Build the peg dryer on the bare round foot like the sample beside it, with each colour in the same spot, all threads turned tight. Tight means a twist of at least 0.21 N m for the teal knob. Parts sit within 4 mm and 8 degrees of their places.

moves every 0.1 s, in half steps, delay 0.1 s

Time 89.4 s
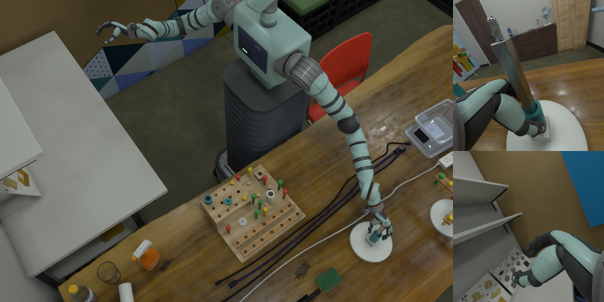C561 R363823569419523446442485580042t513512604i518567605m503567605e436865625 L643931391480589458411502546045t512490605i518432605m503432605e615871490

L509408519e541470537
L503382511e545458530
L501370504e544454521
L499368502e541452510
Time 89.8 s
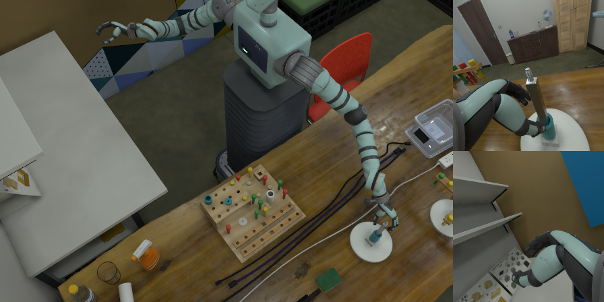C561 R363823569419522446442485580042t513512604i518567605m503567605e436865625 L645913395481589458411502545045t512490605i518432605m503432605e623865497

L496370501e536450504
L491378502
L474408509499506502500
L455446520501512502500
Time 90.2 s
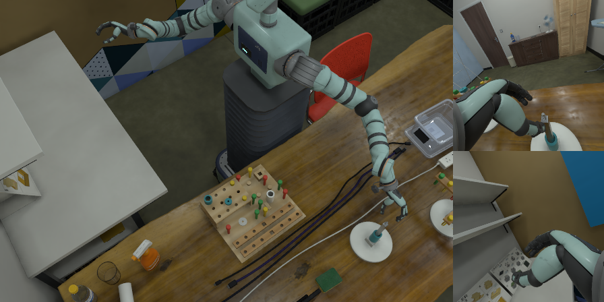C561 R363823569419522446442485580042t513512604i518567605m503567605e436865625 L644886395480589458411502545045t512490605i518432605m503432605e631855499

L433488530500520500500
L412524539500528500500
L399546546499532502500
L395554546499534502500
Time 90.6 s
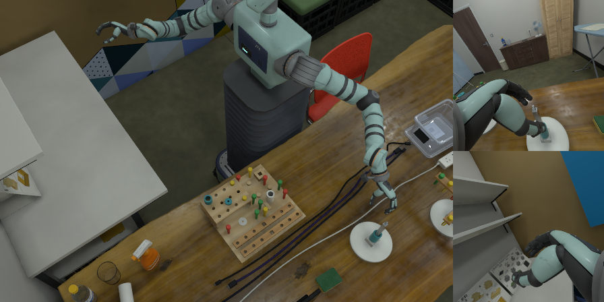C561 R363823569419523446442485580042t513512604i518567605m503567605e436865625 L630882402475589461418502558045t512490605i518432605m503432605e632855506

L394558548501534502500
L392560548501532502500
L392558548499532502500e479526538
L394556550499532502500
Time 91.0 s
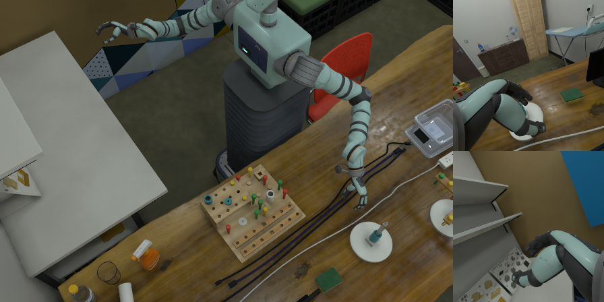C561 R363823569419523446442485580042t513512604i518567605m503567605e436865625 L607895412466589469434501575045t512490605i518432605m503432605e627862515

L394556550501532502500
L394556550501532502500
L391556552501532502500
L393556552501530502500
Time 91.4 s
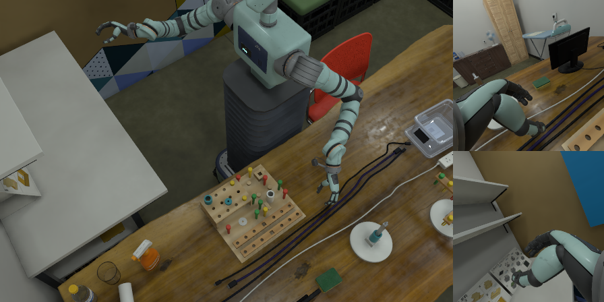C561 R363823570419523446442485580042t513512604i518567605m503567605e436865625 L584907424459588477454501589045t512490605i518431605m503432605e621868523

L393556552501530502500
L393554552501530502500
L398552551501530502500
L406550545500528500500e476520497
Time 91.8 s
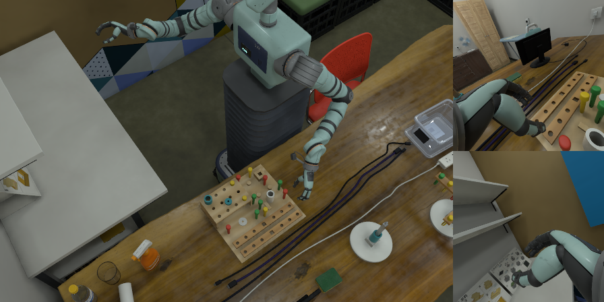C561 R363823570419523446442485580042t513512604i518567605m503567605e436865625 L560920436454588487474500597045t512490605i518432605m503432605e613875527

L428544533500520500500e487512486
L453532518501512502500e495506480
L477518508e500502485
hold
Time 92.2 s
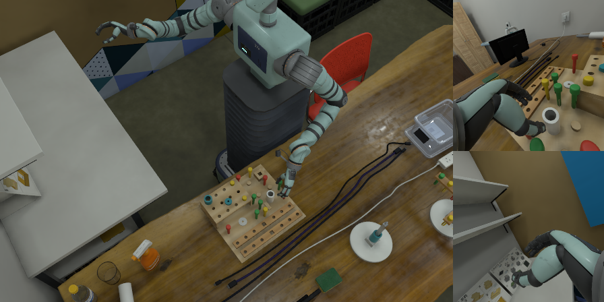C561 R363823570419523446442485580042t513512604i518567605m503567605e436865625 L544929444453588494489501599045t512490605i518431605m503432605e609878526

hold
hold
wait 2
L502498499
hold
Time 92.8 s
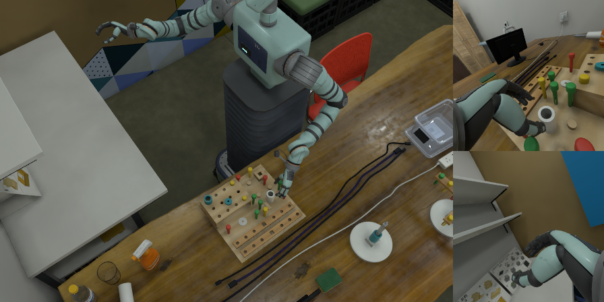C561 R363823570419523446442485580042t513512604i518567605m503567605e436865625 L543930444452588495490500599045t512490605i518431605m503432605e609878525

L502498499
hold
hold
L487522494
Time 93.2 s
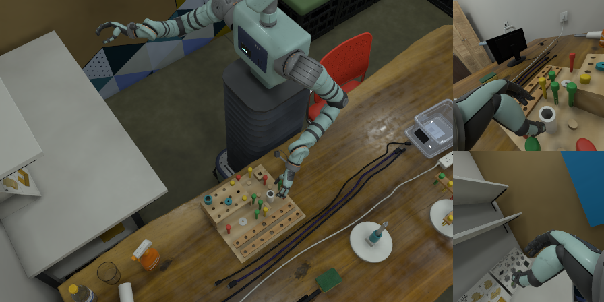C561 R363823570419523446442485580042t513512604i518567605m503567605e436865625 L544930444452588495490500599045t512490605i518431605m503432605e610878525

L474546490
L469554493e473522478
L474546497e481516478
L486526498
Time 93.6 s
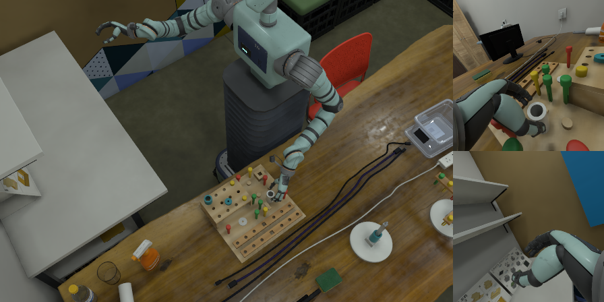C561 R363823570419523446442485580042t513512604i518567605m503567605e436865625 L538940442452588495490500599045t512490605i518431605m503432605e605882522

hold
hold
hold
hold
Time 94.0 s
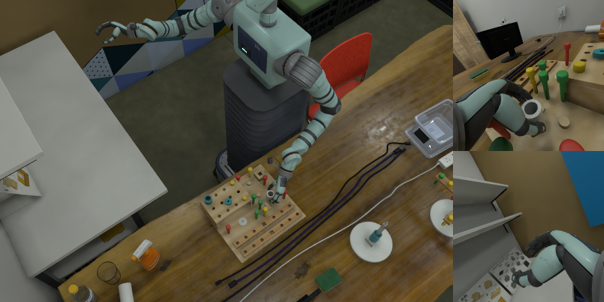C561 R363823570419523446442485580042t513512604i518567605m503567605e436865625 L537942442452588495490500599045t512490605i518431605m503432605e603883521

Lt500496500i500503500m500503500
Lt500490500i500508500m500509500
Lt500494500i500507500m500506500
Lt500494499i500503499m500502499
Lt501489498i500506499m500503499
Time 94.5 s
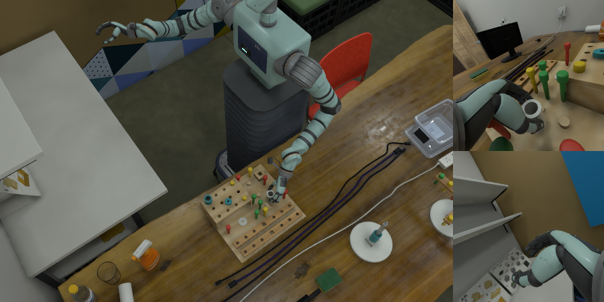C561 R363823570419523446442485580042t513512604i518567605m503567605e436865625 L537942442452588495490500599033t513483605i518437606m503438606e603883521

Lt501483496i500510498m500505498
L500494500m500506498
L500468500i499510498m501507499
L502438501
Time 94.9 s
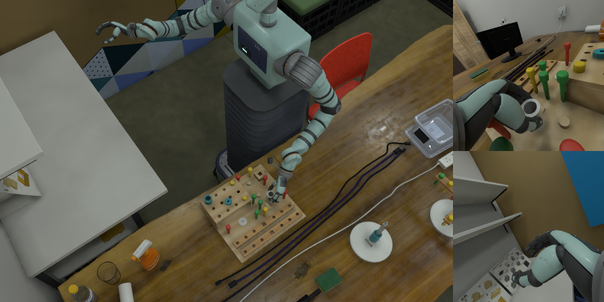C561 R363823570419523446442485580042t513512604i518567605m503567605e436865625 L537942442452588495490500599029t513480604i518439605m503438605e603883521

L504408499
L507390496t501485496e532480491
L524394488500498500500e540474483
L546408478500496500500
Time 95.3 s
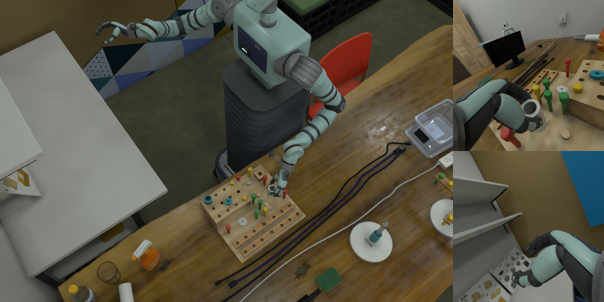C561 R363823570419523446442485580042t513512604i518567605m503567605e436865625 L538924442452588495490500599029t513481604i517439605m504438605e608880521

L572428467500492500500
L593446458500488500500
L606458452500486500500
L611464449498484499500
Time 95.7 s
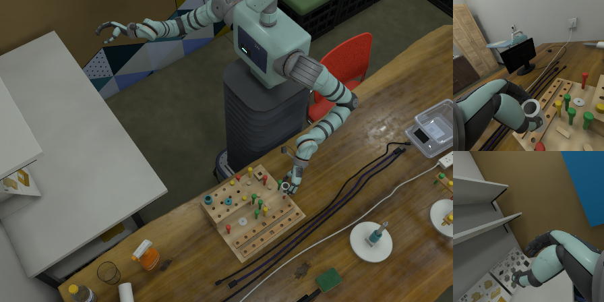C561 R363823569419523446442485580042t513512604i518567605m503567605e436865625 L552908435453588493484500599029t513480604i517439605m504438605e620871517

L613464448498484499500
L613464450500486500500
L613464450500486500500
L613464448498484499500
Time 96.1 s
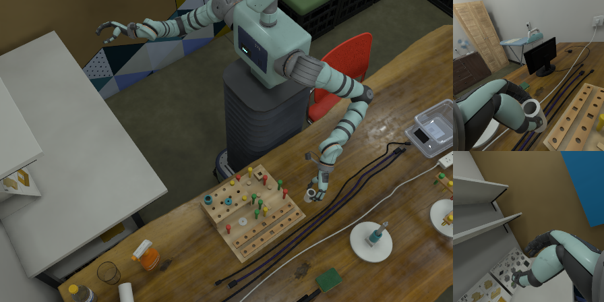C561 R363823570419522446442485580042t513512604i518567605m503567605e436865625 L577900423454588488473499596029t513480604i517439605m504438605e631857514

L613464448498484499500e514474494
L611462449499484498500e493514496
L610464451501484498500e493514488
L612466451500486500500e502494473
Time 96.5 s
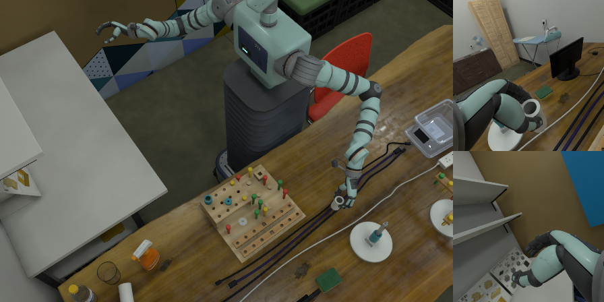C561 R363823569419522446442485580042t513512604i518567605m503567605e436865625 L602892411455588482462500593029t513480604i517439605m504438605e635851512

L613466450498486499500e499498466
L611466449499484498500e500494458
L608468450501484498500e504480451
L601470454501486498500e502476449
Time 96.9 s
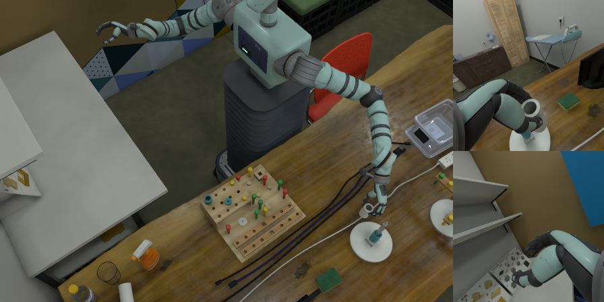C561 R363823569419523446442485580042t513512604i518567605m503567605e436865625 L626885400457587477453500588029t513480604i517439605m504438605e635849504

L574484467501490498500
L543498481499492498500
L516502494
L504500501
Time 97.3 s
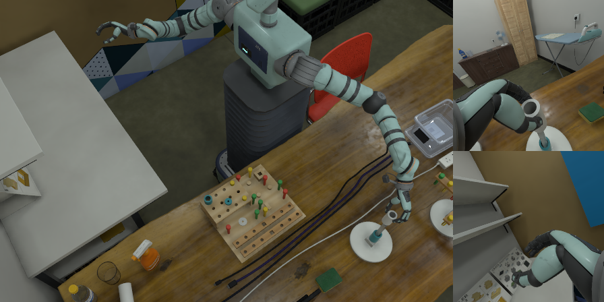C561 R363823569419522446442485580042t513512604i518567605m503567605e436865625 L643881392459587474446500584029t513480604i517439605m504438605e635845495

hold
hold
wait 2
L498498501
L497498503
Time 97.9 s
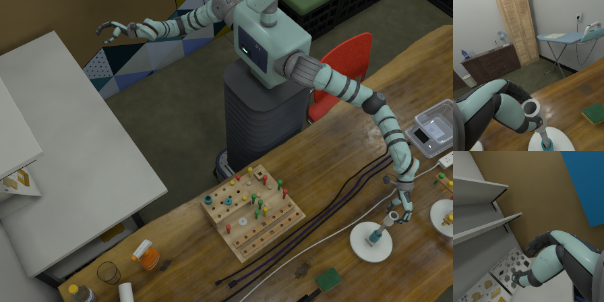C561 R363823569419522446442485580042t513512604i518567605m503567605e436865625 L644882391460588473446500584029t513480604i517439605m504438605e635846495

L497496503
hold
hold
hold
L496510501503500497500
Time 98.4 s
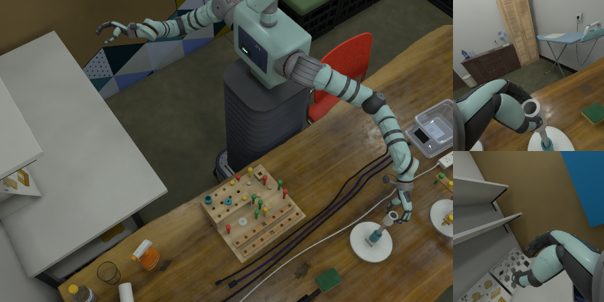C561 R363823569419522446442485580042t513512604i518567605m503567605e436865625 L643882392460588474446500584029t513480604i517439605m504438605e635846496

L492522500504500493500
L492524500505500491500
L493520502505500491500
L495516503i500509498m500507498
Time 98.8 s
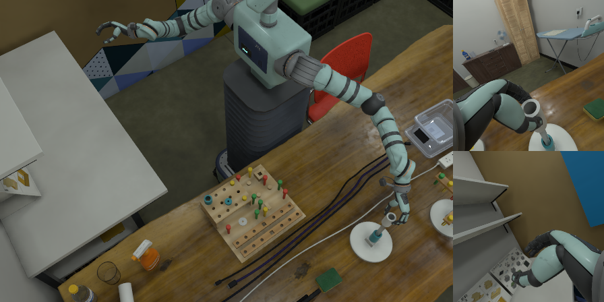C561 R363823569419522446442485580042t513512604i518567605m503567605e436865625 L642886392464590476446501584029t513480604i517439605m504438605e634847495

L498514501
hold
hold
hold
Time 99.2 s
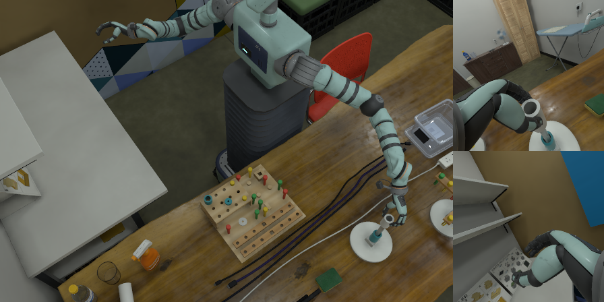C561 R363823569419523446442485580042t513512604i518567605m503567605e436865625 L642890392466591477446501584029t513480604i518439605m503438605e633848495

hold
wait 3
L499520502
L499548502
L498566499
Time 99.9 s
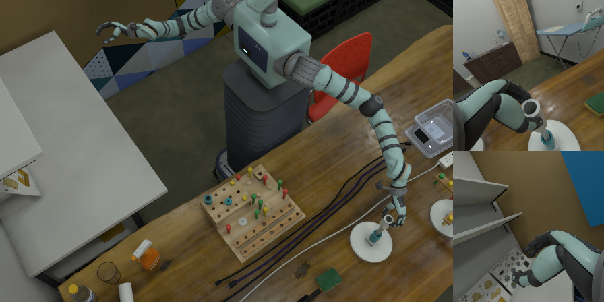C561 R363823569419522446442485580042t513512604i518567605m503567605e436865625 L642893392466591477446501584029t513480604i518439605m503438605e633849494

L498576501
L499576502
L499566502
L499548502
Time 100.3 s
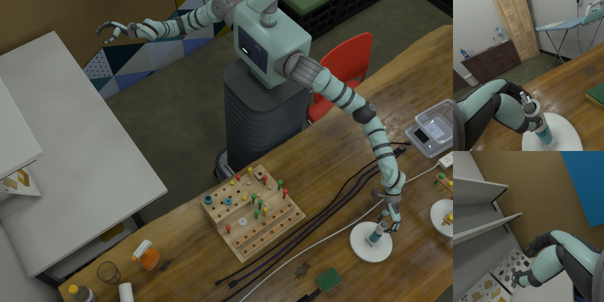C561 R363823569419523446442485580042t513512604i518567605m503567605e436865625 L642910392465591477446501584029t513480604i518439605m503438605e628857492

L499528502
L499512502
hold
hold
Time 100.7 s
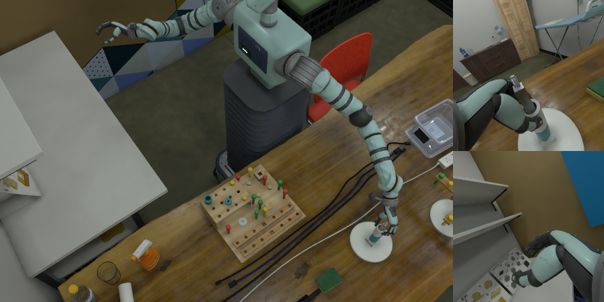C561 R363823569419523446442485580042t513512604i518567605m503567605e436865625 L642916392466591477446501584029t513480604i518439605m503438605e625860490

hold
Lt500493499i500505499m500504499
Lt500499500i500501500m500501500
Lt500501500i500499500m500499500
Lt500501500i500498500m500498500
Lt500501500i500497500m500497500
Lt500502500i500497500m500497500
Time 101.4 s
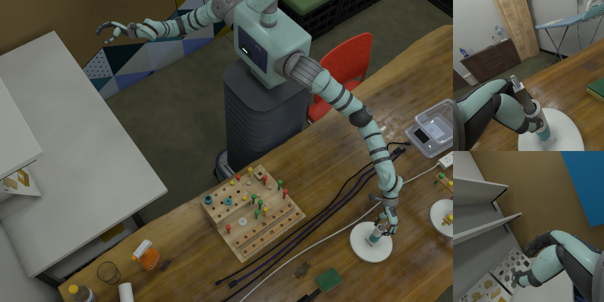C561 R363823569419523446442485580042t513512604i518567605m503567605e436865625 L642916392466591477446501584033t512483604i518438605m503437606e625860490

Lt500507500i500494500m500494500
Lm500496500
hold
hold
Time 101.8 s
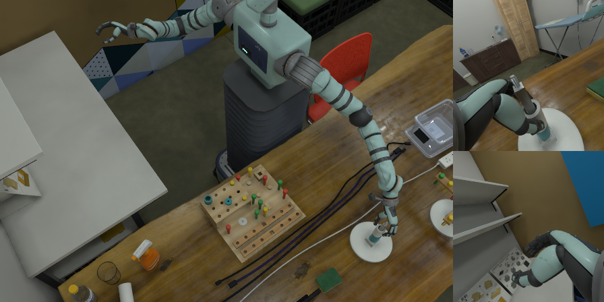C561 R363823569419523446442485580042t513512604i518567605m503567605e436865625 L642916392466591477446501584043t512487605i518433605m503432606e625860490

hold
hold
L503484505
L512460510
L516434511
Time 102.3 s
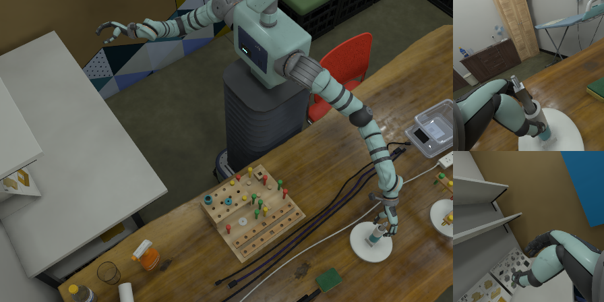C561 R363823569419523446442485580042t513512604i518567605m503567605e436865625 L643914392466591477445501584046t512489604i518431605m503431606e627859492

L512412510
L504412507
L501428504
L500452500
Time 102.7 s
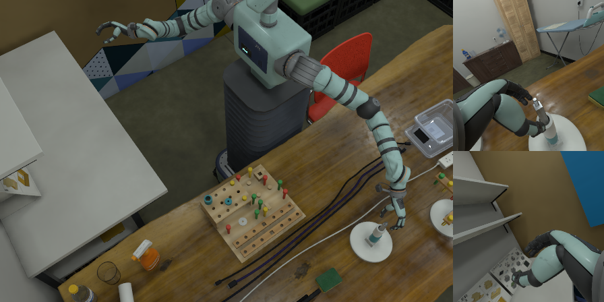C561 R363823569419522446442485580042t513512604i518567605m503567605e436865625 L645899394466591477445501584046t512489604i518431605m503431606e632852495

L498478499
hold
hold
hold
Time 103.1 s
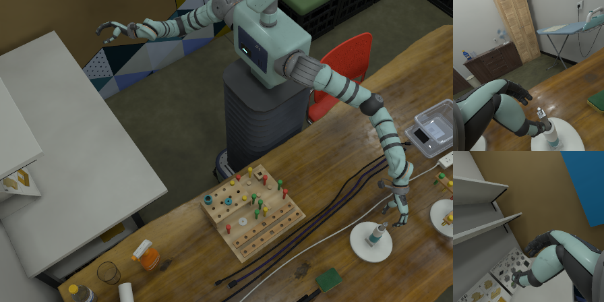C561 R363823569419523446442485580042t513512604i518567605m503567605e436865625 L645893394466591477446501584046t512489604i518431605m503431606e633849496

L499496502
L499494502
R499486502e499486502 L499486502e502486501
R499470502e501468504 L500470500e506462500
R499458502e501454504 L500456500e510442501
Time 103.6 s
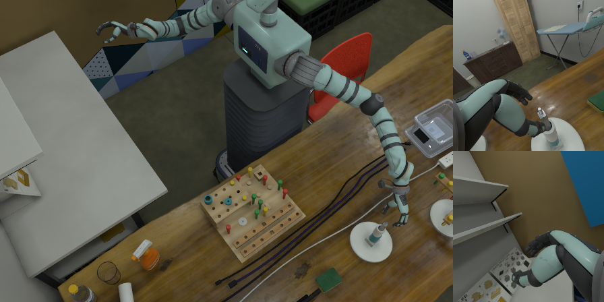C561 R363822569419523446442485580042t513512604i518567605m503567605e436864625 L645892394466591477446501584046t512489604i518431605m503431606e634848496

R499458502e503454505 L499456502e510440501
R498468501e503462505 L499466502e506450500
R498482501e503478503 L498480501e504466499
Re501494502 Le504484499
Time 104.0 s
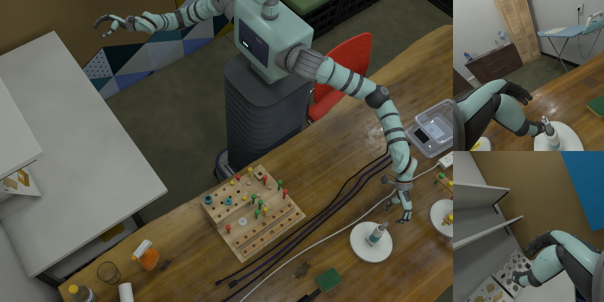C561 R363813569419522446442485580042t513512604i518567605m503567605e436854626 L645884394466591477445501584046t512489604i518431605m503431606e636835496

hold
hold
R498498501
Lt500499500i500501500m500502500
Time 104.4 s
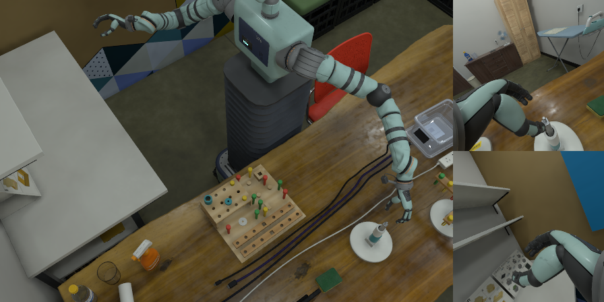C561 R363813569419522446442485580042t513512604i518567605m503567605e436854627 L645883394466591477446501584046t512489604i518431605m503431606e636833496

L482504503501500498500i500502500
L457518506504500495500
L427532508504500493500
L404544509507498492500
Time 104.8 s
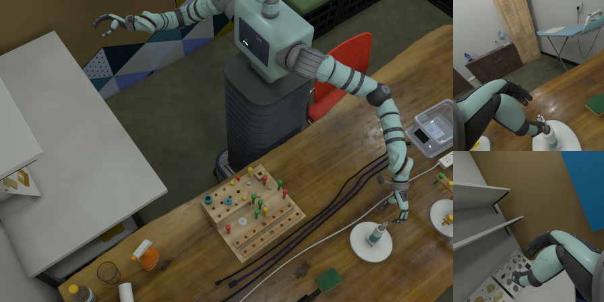C561 R363813569419522446442485580042t513512604i518567605m503567605e436854627 L641886394467592478445501584043t512489604i518433605m503433606e636834497

L390550512507498490500e473554500
L386552513507500490500e464564496
L386552513507500490500
L386554513509500490500
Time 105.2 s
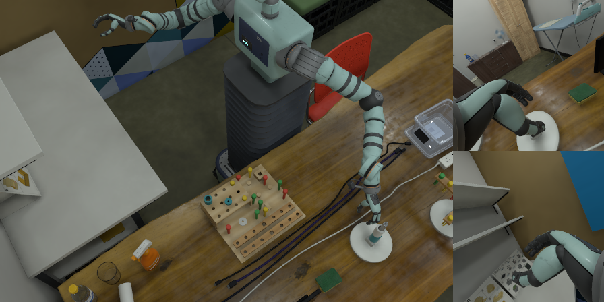C561 R363813569419522446442485580042t513512604i518567605m503567605e436853627 L619897397475595482445501583043t512489604i518433605m503433606e631845497

L388554513509498490500
L388554513509498490500
L386552511507500490500
L388552511507500490500
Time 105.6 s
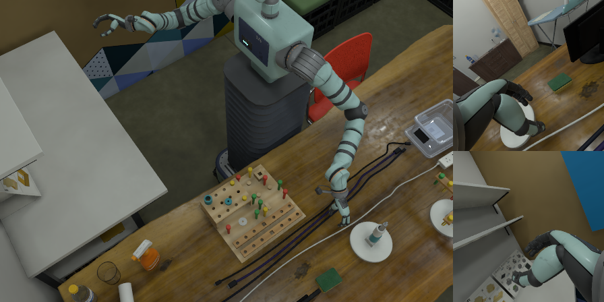C561 R363813569419523446442485580042t513512604i518567605m503567605e436853627 L594910400483598488444500583043t512489604i518433605m503433606e618860493

L388554513509498490500
L388554513509498490500e416544473
L388554513510500488500
L390554512510500488500
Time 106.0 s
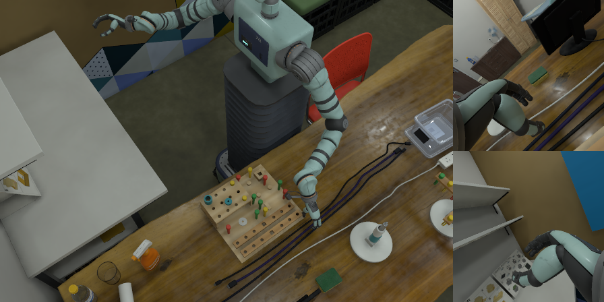C561 R363813569419523446442485580042t513512604i518567605m503567605e436853627 L569922403491599493443500582043t512489604i518433605m503433606e600871488

L397556512507500492500
L405556512507500492500
L437554509
L478550504
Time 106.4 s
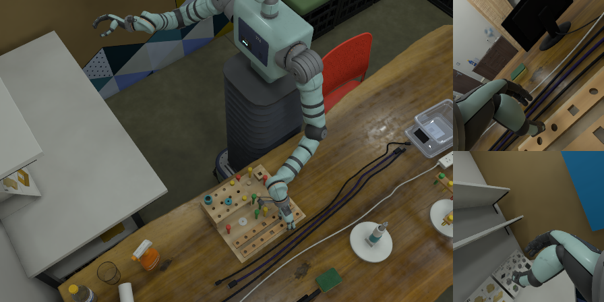C561 R362813569419523446442485580042t513512604i518567605m503567605e436853627 L547935406499600500443500582043t512489604i518433605m503433606e579877483

L499534502500500500500
hold
hold
hold
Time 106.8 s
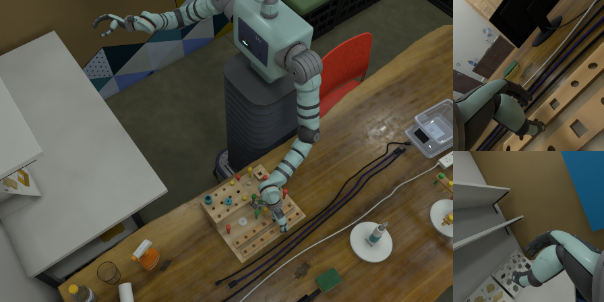C561 R363813569419523446442485580042t513512604i518567605m503567605e436853627 L543943406501600500442500582043t512489604i518433605m503433606e575877482

hold
hold
hold
L504498501
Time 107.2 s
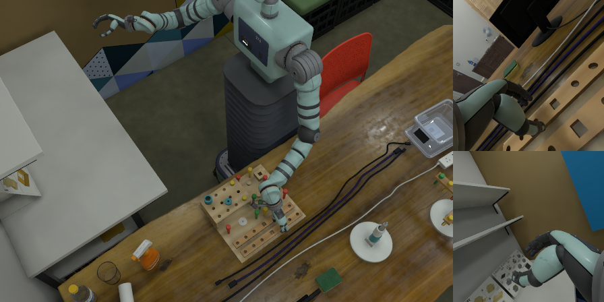C561 R362813569419523446442485580042t513512604i518567605m503567605e436854627 L543943406500600500442500582043t512489604i518433605m503433606e575877482

hold
L502498501
hold
hold
L500516500e499496489
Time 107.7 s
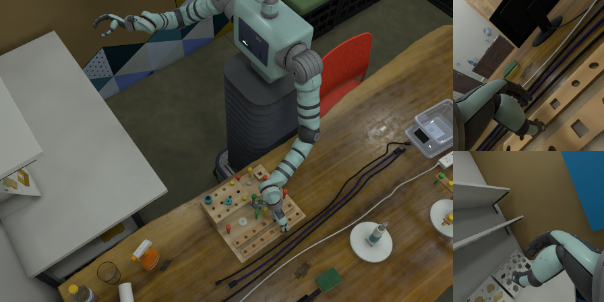C561 R363813569419523446442485580042t513512604i518567605m503567605e436853627 L544943406500600500442500582043t512489604i518433605m503433606e575877482

L501536498
L503538497
L502530499
L501518502
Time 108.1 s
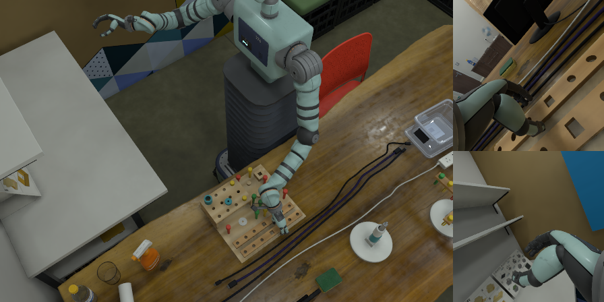C561 R362813569419523446442485580042t513512604i518567605m503567605e436854627 L544950406501600500442500582043t512489604i518433605m503433606e573876479

hold
hold
hold
Lt500498500i500503500m500503499
Lt500492500i500508500m500509500
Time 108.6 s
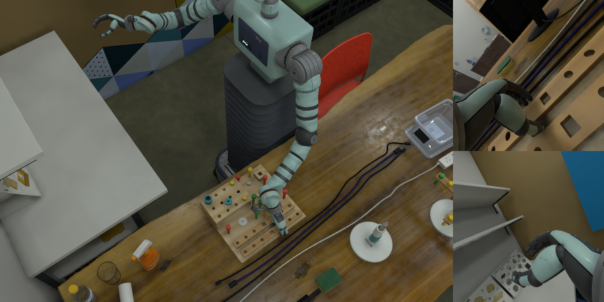C561 R363813569419523446442485580042t513512604i518567605m503567605e436854627 L544952406500600500442500582043t512488604i518433605m503433606e572876478

Lt500497500i500504500m500504500
Lt501494499m500503499
L501494502
L504472501i499500500
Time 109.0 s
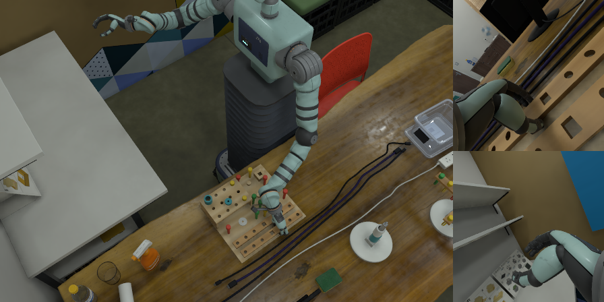C561 R363813569419523446442485580042t513512604i518567605m503567605e436854627 L544952406500600500443500582035t512484604i518438605m503434606e572876478

L511448499500498500500t500494499i499504499m500504499
L537432500500484500500t500494499i499505499m500504499
L565426498500468500500t500493499i500505499m500504500
R504496501 L589428495500456500500t500502501i500500501m500500501
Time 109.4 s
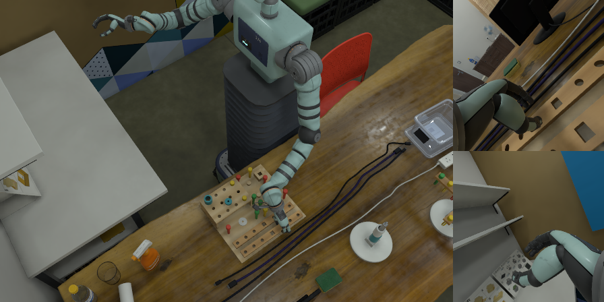C561 R362813569419523446442485580042t513512604i518567605m503567605e436854627 L547943406500600500439500579026t513479603i517441605m503439604e576877481

L604434493500452500500t500500501i501502501m500503501e518498509
L610438493500450500500m500504501e516496503
L612438493501448498500t500501501i500501500m500502500e507498496
L610438495501448498500t500493499i500506499m500502499e501498488
